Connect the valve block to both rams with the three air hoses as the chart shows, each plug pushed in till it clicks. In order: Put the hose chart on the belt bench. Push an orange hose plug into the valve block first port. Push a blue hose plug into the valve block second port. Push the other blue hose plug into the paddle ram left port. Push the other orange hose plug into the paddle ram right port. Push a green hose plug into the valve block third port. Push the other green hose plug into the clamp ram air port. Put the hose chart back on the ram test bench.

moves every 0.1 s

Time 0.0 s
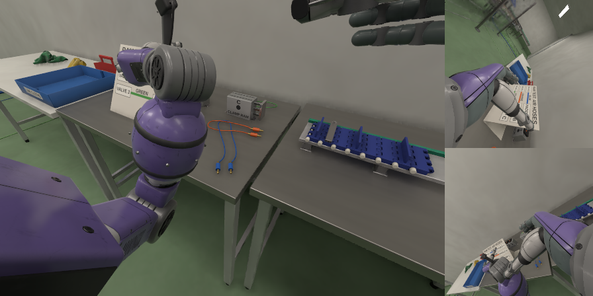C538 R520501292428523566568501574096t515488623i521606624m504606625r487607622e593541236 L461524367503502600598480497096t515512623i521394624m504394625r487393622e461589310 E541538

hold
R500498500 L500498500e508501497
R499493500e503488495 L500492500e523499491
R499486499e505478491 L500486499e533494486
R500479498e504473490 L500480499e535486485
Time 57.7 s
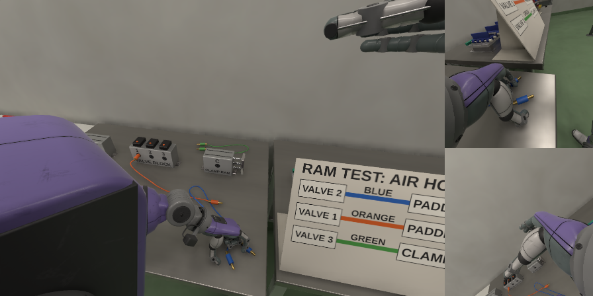C538 R531505304428523566568500574096t515488623i521606624m504606625r487607622e603540229 L506645313514593466408500462041t515492618i515414619m506457574r490460566e409578297 E541538

hold
hold
L500500500
hold
Lt500498497i500502496
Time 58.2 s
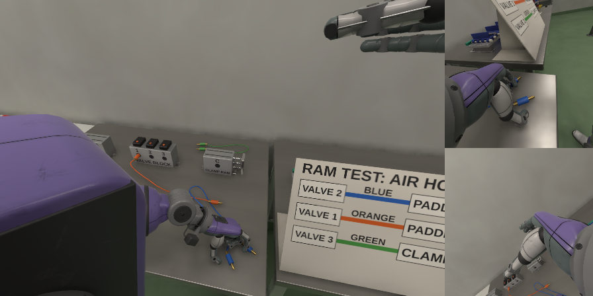C538 R531505304428523566568500574096t515488623i521606624m504606625r487607622e603540229 L506645313514593466408500461041t515492618i515415619m506457574r490460566e409579298 E541538

L498500499t501492489i501508489
L496500498500500501500t501489489i501511489
L496501497t501490493i501511494
L496501497t501491498i501509499
L497500497t501497499i501505500
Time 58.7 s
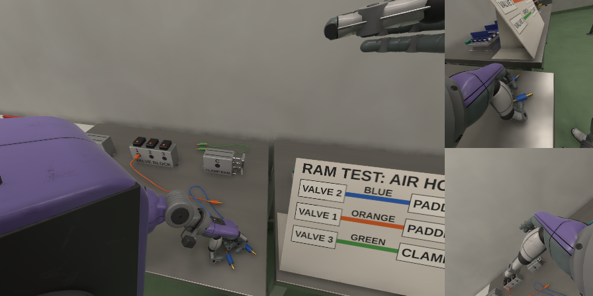C538 R531505304428523566568500574096t515488623i521606624m504606625r487607622e603540229 L504645312514593466408499461020t516478607i517429608m506457574r490460566e408578297 E541538

L498500498i500503500
L499503499t500500499
L499505500t500499500i500501500
L500506500t500499500i500502499
L500506500t500494499i501507497m500500498r500500498
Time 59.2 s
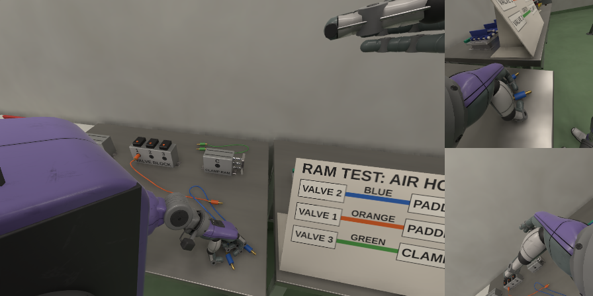C538 R531505304428523566568500574096t515488623i521606624m504606625r487607622e603540229 L504647311514593466408500462016t517476606i517433607m506457574r490460566e408578297 E541538

L500506500t500499500i500501500m500499500r500500501
L500505500t500499501i499498501r500500501
L500504500m500500501
Li500498500
L500501500i500499500
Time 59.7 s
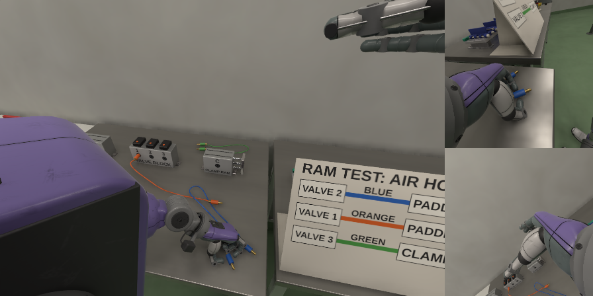C538 R531505304428523566568500574096t515488623i521606624m504606625r487607622e603540229 L504649311514593466408499461015t517474607i517432608m506457574r490460566e409579296 E541538

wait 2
Lt501495500i501505500
hold
Li500505500
Lt500498500i500505500
Li500505500
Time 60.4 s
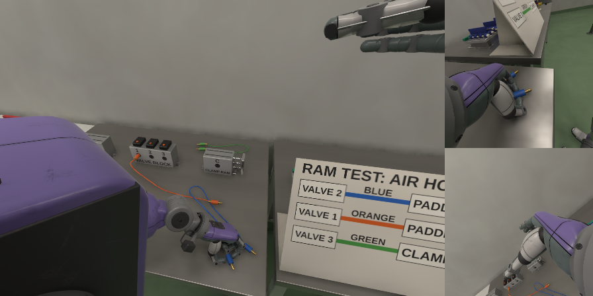C538 R531505304428523566568500574096t515488623i521606624m504606625r487607622e603540229 L504649311514593466408499461006t518469606i518439608m506457574r490460566e409579296 E541538

Lt500498500i501505500
Lt500497500i501505500
Lt500498499i501502499
Lt500493496i501506496m500500497r500500497
Lt501488494i502511493
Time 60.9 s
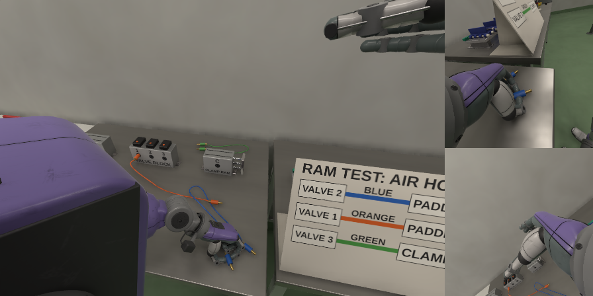C538 R531505304428523566568500574096t515488623i521606624m504606625r487607622e603540229 L504649311514593466408499461002t518467606i519442607m506457572r490460564e409579296 E541538

Lt500492496i501508495m500500497r500500497
Lt500497499i500504498m500500497r500500497
Lm500500497
Lm500500497r500500497
Lm500500497r500499497
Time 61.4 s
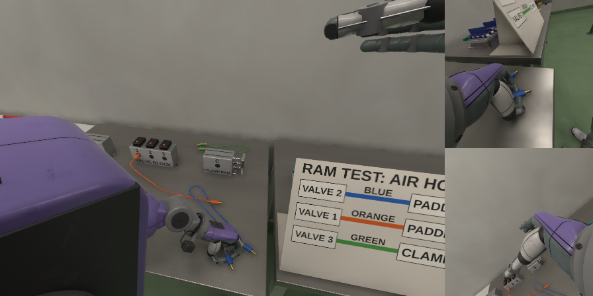C538 R531505304428523566568500574096t515488623i521606624m504606625r487607622e603540229 L504649311514593466408500461002t518467606i518442607m507457568r490460561e409579296 E541538

hold
Li501505497m500500497r500499497
hold
hold
Lm500499498r500499499
L500499501
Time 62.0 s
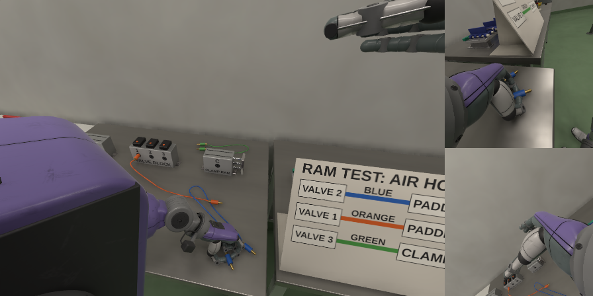C538 R531505304428523566568500574096t515488623i521606624m504606625r487607622e603540229 L504649311514593466408499461003t518467606i518442607m507456564r490458556e409579296 E541538

L500498501
L500497500
L500493499
L500489500499499500500
L498487502498496499500
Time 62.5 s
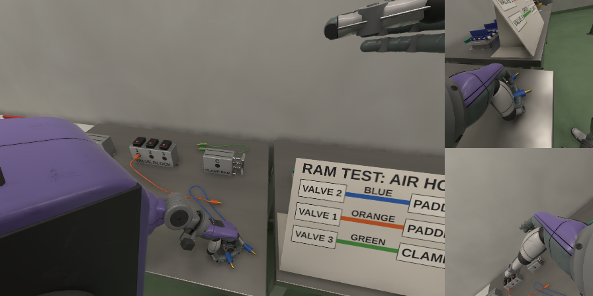C538 R531505304428523566568500574096t515488623i521606624m504606625r487607622e603540229 L504647311514593466408499461003t518467606i518442607m507455563r490457556e408578297 E541538

L495486503497492499500
L491482506496487499500
L488479510496484499500
L484479513495482500500
L480480516495482500500t501495497i501506497r500499500e484487485
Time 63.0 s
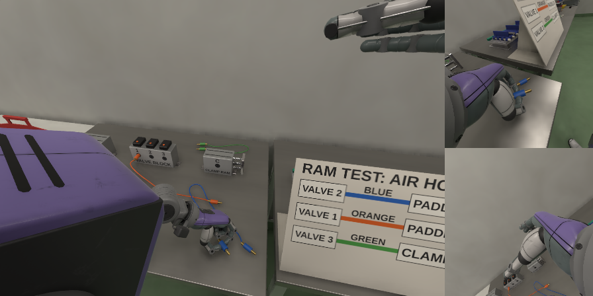C538 R531505303428523566568500574096t515488623i521606624m504606625r487607622e603540229 L499636316524590464420497440003t518467606i518442607m507455563r490457556e401570294 E541538

L476481520495481501500t501494496i502508496e485487484
L474484523495482502500t501492496i502509496e487489485
L472486526495482503500t501491496i502510495
L469487529496482503500t501490495i502511494
L467489531497482503500i502512493
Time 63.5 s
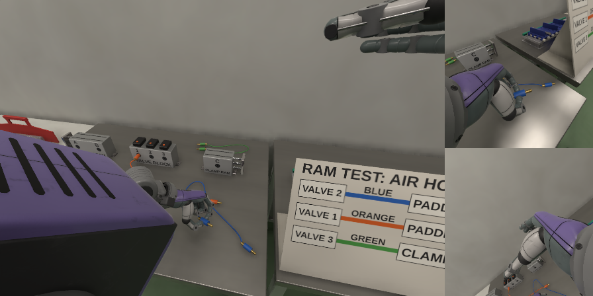C538 R531505304428523566568500574096t515488623i521606624m504606625r487607622e603540229 L485627329533588466445489417002t518466606i520442607m507455563r490457556e394565286 E541538

L464491533497482504500t501487494i501514493
L464494534498482504500
L463496535499482505500
L463498535500481505500
L465499534500482505500
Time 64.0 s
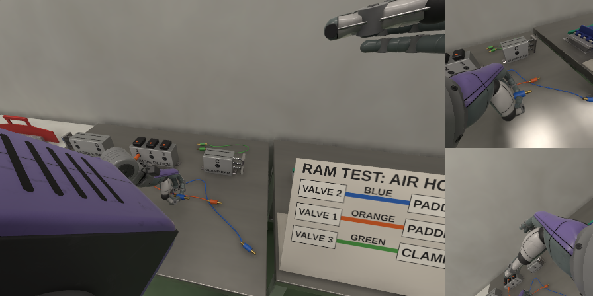C538 R531505304428523566568500574096t515488623i521606624m504606625r487607622e603540229 L465624348537590475478483404002t517466606i518443608m507455563r490457556e392565281 E541538

L465500534501482505500t503486492
L466502533501482506500e502500506
L468504530502482506500e502501505
L470504529503482505500e504504506
L472505527503482505500e505505507
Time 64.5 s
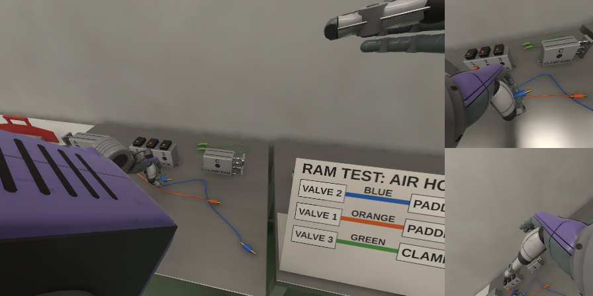C538 R531505304428523566568500574096t515488623i521606624m504606625r487607622e603540229 L448625366535593490512484402002t518466606i518443608m507455563r490457556e393566283 E541538

L474505526503482505500
L477506524503482505500
L478507522503482505500
L479507520504481505500
L482507518505482505500
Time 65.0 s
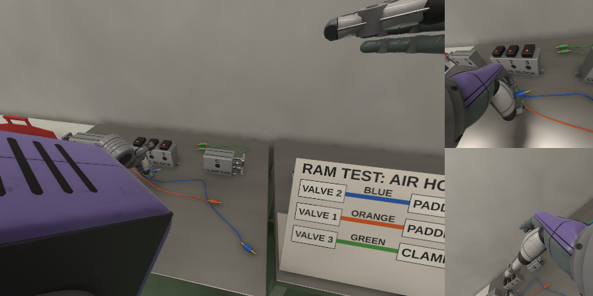C538 R531505304428523566568500574096t515488623i521606624m504606625r487607622e603540229 L435629379528596505545492411002t519466606i518443608m507455563r490457556e397570288 E541538

L484507516505482505500
L485507515504482505500
L486508514504482504500e512511510
L488508512505482504500t501488494i502512493m500499500e513511510
L490508510505482504500t501489495i502511494
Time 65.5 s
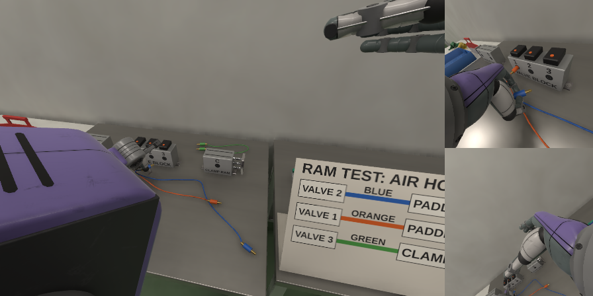C538 R531505304428523566568500574096t515488623i521606624m504606625r487607622e603540229 L426633387516597521572503431002t519466606i518443608m507455563r490457556e404576292 E541538

L491507510505482503500t501491496i502510495
L492508508505482503500t501490495i502511494
L493508508505482503500t501491495i502510494
L495508506505482503500t501495497i501507496
L496508505506482503500
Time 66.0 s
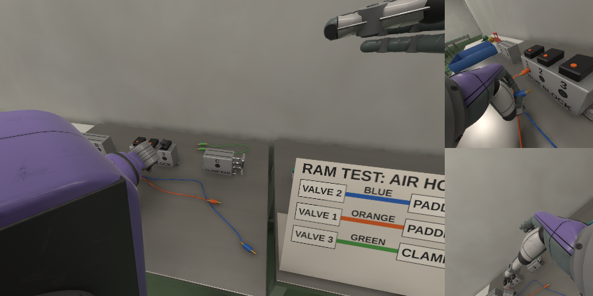C538 R531505304428523566568500574096t515488623i521606624m504606625r487607622e603540229 L422637393502595532591512459003t519466606i518442608m507455563r490457556e414584297 E541538

L497506504505485503500t501494497
L498505502504488502500t500495498
L499504501502491501500
L499503501501495501500
L499500501501498501500t500494497
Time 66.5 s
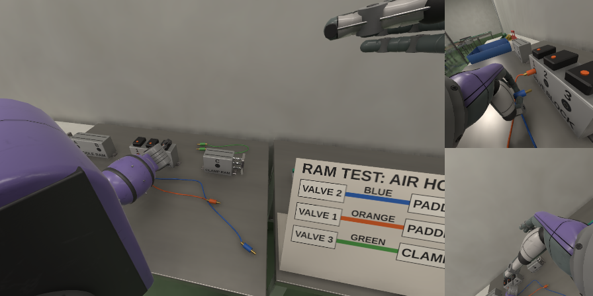C538 R531505304428523566568500574096t515488623i521606624m504606625r487607622e603540229 L420639394492592538596517479003t519467607i518442608m507455563r490457556e422588301 E541538

hold
hold
L501499507
L503499514499500500500
L503498517498500500500
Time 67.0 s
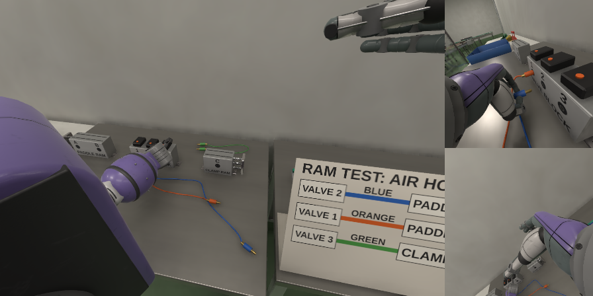C538 R531505304428523566568500574096t515488623i521606624m504606625r487607622e603540229 L421639397491592537596517480003t519467607i518442608m507455563r490457556e425588303 E541538

L502498516
L502498512499501500500
L501499508
L501499505
L501500504
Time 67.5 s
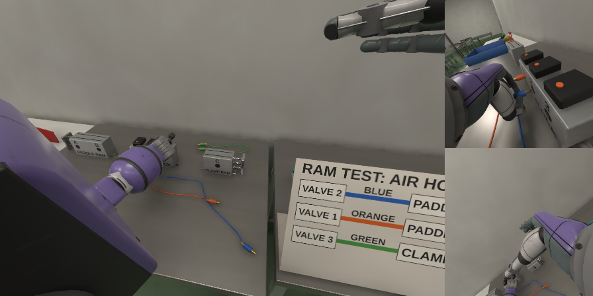C538 R531505304428523566568500574096t515488623i521606624m504606625r487607622e603540229 L421638403492593536596517479003t519467607i518442608m507455563r490457556e429586308 E541538

L501500504
L501500504
hold
hold
hold
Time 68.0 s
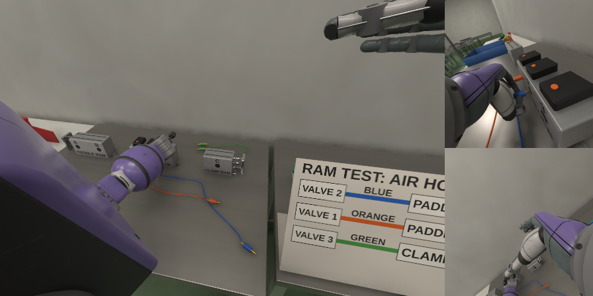C538 R531505304428523566568500574096t515488623i521606624m504606625r487607622e603540229 L422638404492593536596517479003t518467606i518442608m507455563r490457556e431586309 E541538

L500500501t501491496i502510494
Lt501489495i502512493
L501500502t501488495
L501500503t502486493i503514491
L502500505t503483491i504516489
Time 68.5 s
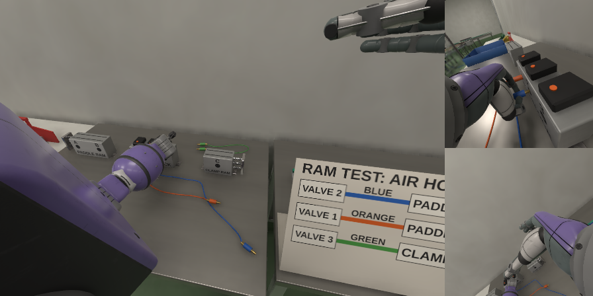C538 R531505304428523566568500574096t515488623i521606624m504606625r487607622e603540229 L422638405491593536596517479002t518466606i518443608m507455563r490457556e431586310 E541538

L504500508t503481490i504518488
L505500509t503479488i504520486
L505500509t503477486i505522484
L506499510i505523483
L508499512t505477486
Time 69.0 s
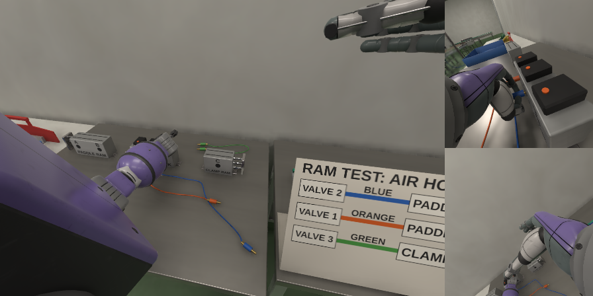C537 R531505304428523566568500574096t515488623i521606624m504606625r487607622e603540229 L423638408491593535596517480001t516465606i518442608m507455563r490457556e435585313 E541538

L507499511t504477485
L505499510
L504499508
L504499508
L504499508
hold
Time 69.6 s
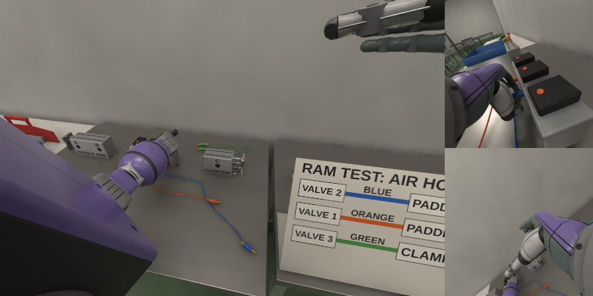C537 R531505304428523566568500574096t515488623i521606624m504606625r487607622e603540229 L423638409491593536596517480001t515465605i518442608m507455563r490457556e436585314 E541538

hold
L503499505
L502499503
L501500500
L500500498
L500501498
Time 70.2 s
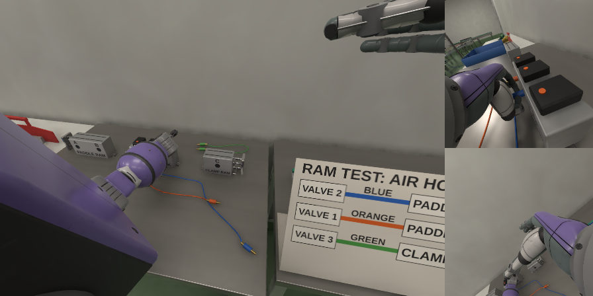C538 R531505304428523566568500574096t515488623i521606624m504606625r487607622e603540229 L423638408491593536596517479001t516465606i519442608m507455563r490457556e434585312 E541538

L500501498e496498500
hold
hold
Lt503482489i504519488
Lt501494497i501507497
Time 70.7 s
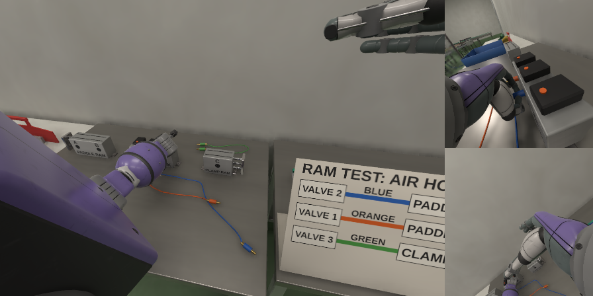C538 R531505304428523566568500574096t515488623i521606624m504606625r487607622e603540229 L423638407492593536596517479001t517465606i519442608m507455563r490457556e433584312 E541538

Lt500501500i500500501
Lt500501500i500499500
L500501499t500502499i500499499
Lt499502500i500499499
Lt499505500i499494499m500501502r500501501
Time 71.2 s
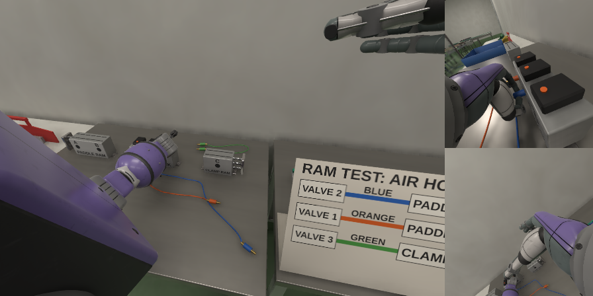C538 R531505304428523566568500574096t515488623i521606624m504606625r487607622e603540229 L423639407492593536596517479006t517468606i518440608m507455563r490457556e433585312 E541538

Lt499509501i499491499m500501505r500502505
Lt500506501m500500506r500501505
Lt501502500i500497500m500500506r500501505
Lm500500505r500501505
Li500501500m500501505r500501504
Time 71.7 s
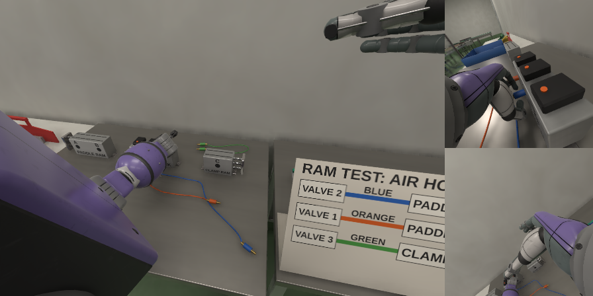C538 R531505304428523566568500574096t515488623i521606624m504606625r487607622e603540229 L423639407492593536596517479016t517475607i517431608m507456571r490459563e433585312 E541538

Lr500501503
hold
hold
L500500501
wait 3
L500499499
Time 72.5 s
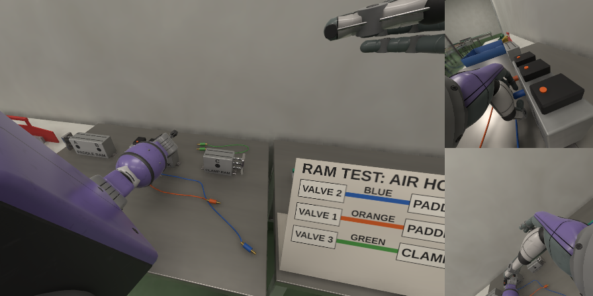C538 R531505304428523566568500574096t515488623i521606624m504606625r487607622e603540229 L423639407492593536596517479015t517474606i517432608m507456574r490460566e433585312 E541538

L500498498
L500494497
L501490494
L501486492
L502485489
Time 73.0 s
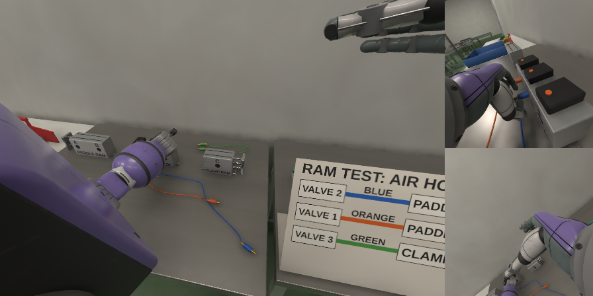C538 R531505304428523566568500574096t515488623i521606624m504606625r487607622e603540229 L423634405492593536596517479015t517474606i517432608m507456574r490460566e430585310 E541538

L509487486500503500500
L518489482499507500500
L528488476498511500500
L536487470498515500500e479501482
L540488467498516500500e480500482
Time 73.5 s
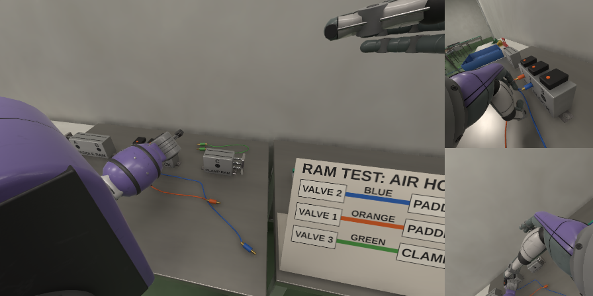C538 R531505304428523566568500574096t515488623i521606624m504606625r487607622e603540229 L435627393497593536592517464015t517474606i517432608m507456574r490460566e420586302 E541538

L540490468498516500500e486500485
L540492468497517500500e489500487
L542494467497518500500e491501488
L542497466497517499500e494502490
L543498466497518499500e496502492
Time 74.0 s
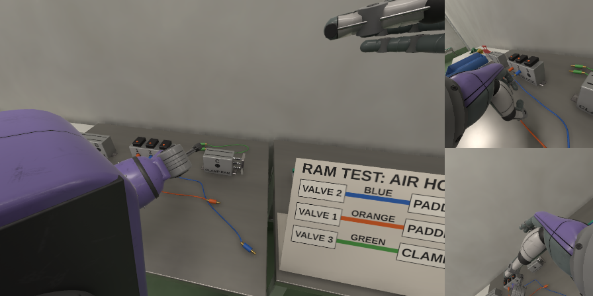C538 R531505304428523566568500574096t515488623i521606624m504606625r487607622e603540229 L456623375507595532576515437015t517474606i517432608m507456574r490460566e415586295 E541538

L542500467497518499500e498502494
L542501467498518499500e500503496
L542502467498518499500e502503497
L541503467497518500500e504504498
L535503473498515499500e505504499
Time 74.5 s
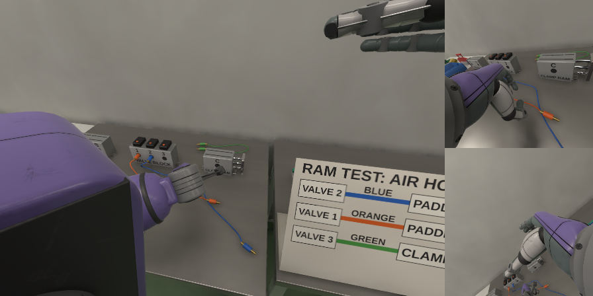C538 R531505304428523566568500574096t515488623i521606624m504606625r487607622e603540229 L479623357517596524552512415015t517474606i517432608m507456574r490460566e415588293 E541538

L528504478498512499500
L520503484498509499500
L512501491499506499500
L506501495
L502501498500501500500
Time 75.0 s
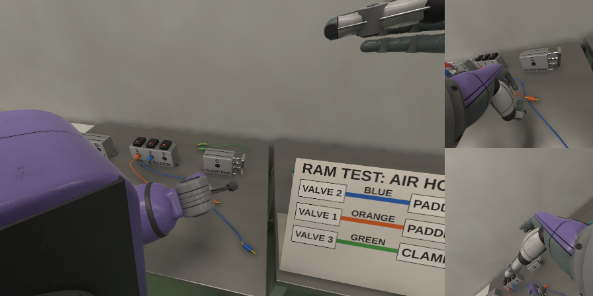C538 R531505304428523566568500574096t515488623i521606624m504606625r487607622e603540229 L488625349521596519539510409015t517474606i517432608m507456574r490460566e417590292 E541538

L500500500
hold
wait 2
B500501501
B500504504
B501510508
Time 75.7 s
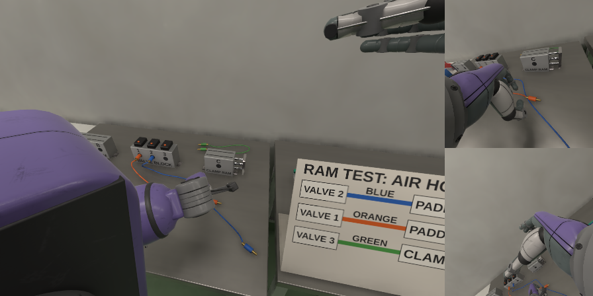C537 R531505304428522566568500574096t515488623i521606624m504606625r487607622e603540228 L488625349521596519539510408015t517474606i517432608m507456574r490460566e417590293 E541538

B501515513
B501520517
B501524521
B502528524
B502530526
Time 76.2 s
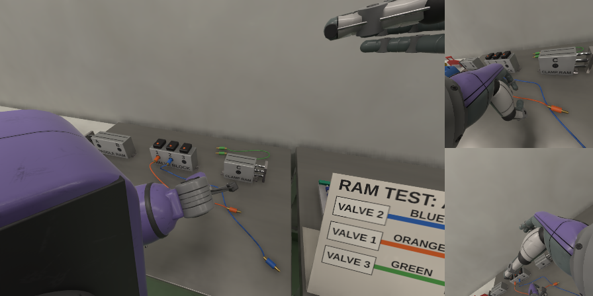C538 R531505304428523566568500574096t515488623i521606624m504606625r487607622e604540227 L488625349521596519539510408015t517474606i517432608m507456574r490460566e419590292 E541538

B502533528
B502535531
B502537533
B501538533
B501538532
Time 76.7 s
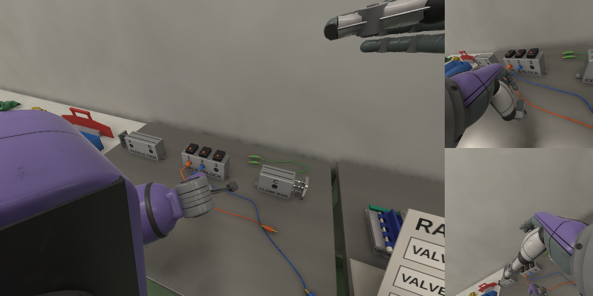C538 R531505304428523566568500574096t515488623i521606624m504606625r487607622e604540226 L488625349521596519539510408015t517474606i517432608m507456574r490460566e419590292 E541538

B502536531
B502534530
B502533529
B502530526
B501527524
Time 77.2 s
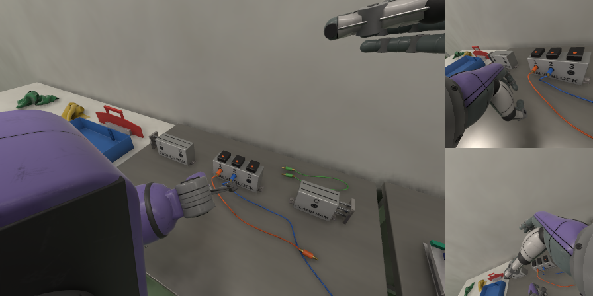C538 R531505304428523566568500574096t515488623i521606624m504606625r487607622e604540226 L489625349521596519539510408015t517474606i517432608m507456574r490460566e419590292 E541538

B501523520
B501519516
B501513512
B501508508
B501504504
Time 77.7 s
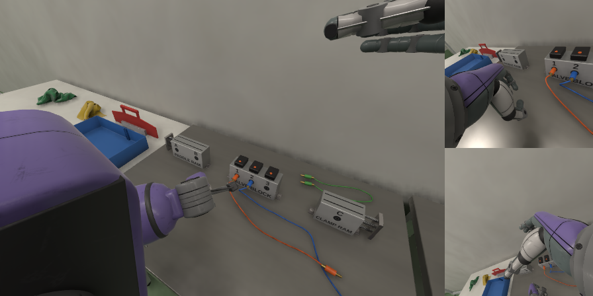C538 R531505304428523566568500574096t515488623i521606624m504606625r487607622e603540228 L489625349521596519539510408015t517474606i517432608m507456574r490460566e417590292 E541538

hold
hold
hold
hold
hold
E493505
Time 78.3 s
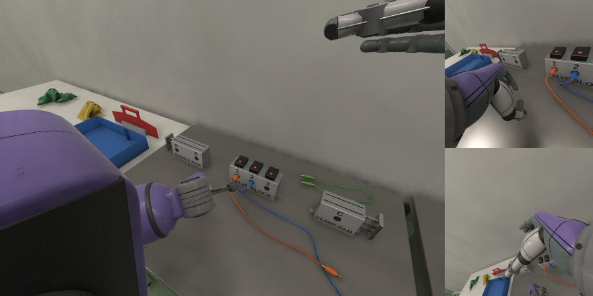C538 R531505304428523566568500574096t515488623i521606624m504606625r487607622e603540229 L488625349521596519539510408015t517474606i517432608m507456574r490460566e417590292 E541538

E470523
E440546
E416565
E411568
E431553
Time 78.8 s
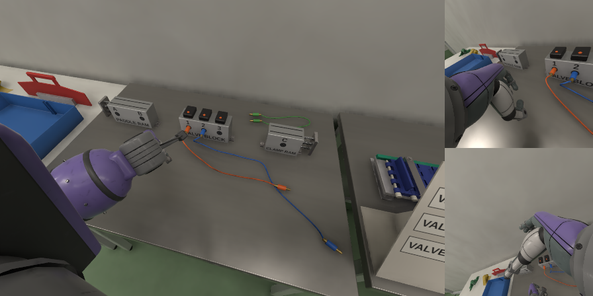C551 R507500312412523542543500590096t515488623i521606624m504606625r487607622e598535262 L453620343514596524564510424015t517474606i517432608m507456574r490460566e402585268 E524551

hold
hold
hold
hold
hold
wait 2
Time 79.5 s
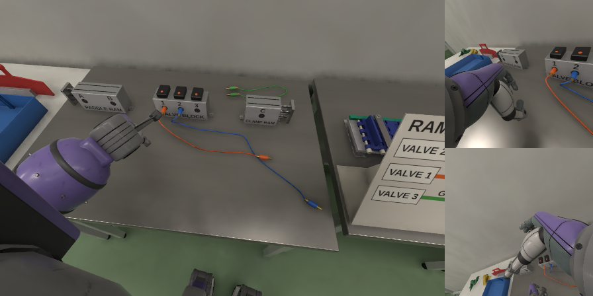C557 R496498314407523529530500595096t515488623i521606624m504606625r487607622e593533277 L438618337511596526574510434015t517474606i517432608m507456574r490460566e397583255 E516557

L512501498500504499500
L526502496500509499500
L541504494500514498500
L549505492500517498500e512509506
L552506489500519498500e512509507
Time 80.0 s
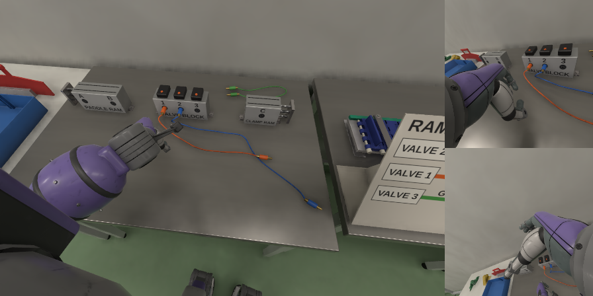C557 R496498314407523529530500595096t515488623i521606624m504606625r487607622e593533277 L457620334518596523558509419015t517474606i517432608m507456574r490460566e402587257 E516557

L553507487499519497500e514510506
L553507486499519497500e516511506
L553507486500519498500e517510506
L551508485500519498500
L553508484499520497500
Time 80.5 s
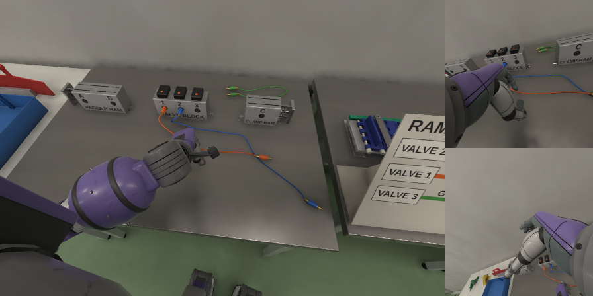C557 R496498314407523529530500595096t515488623i521606624m504606625r487607622e593533277 L486624326528595514526506404015t517474606i517432608m507456574r490460566e411592260 E516557

L552508483499520498500
L551507483499519498500e520509509
L550507482499519498500e521508511
L551508481499519498500e523508511
L551507481499519498500
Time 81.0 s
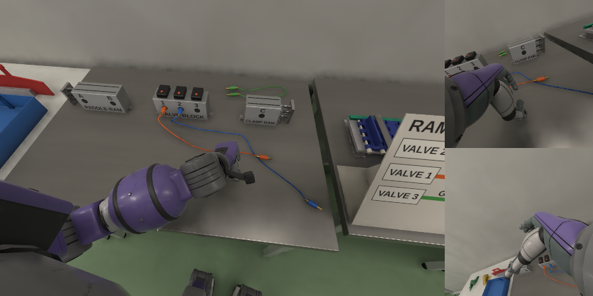C557 R496498314407523529530500595096t515488623i521606624m504606625r487607622e593533277 L514628315533594501491504401015t517474606i517432608m507456574r490460566e423597265 E516557

L551506481498519499500
L551506481498519499500
L551506481498519499500e530502514
L552505480498519499500e532500516
L550503481498519499500e533499516
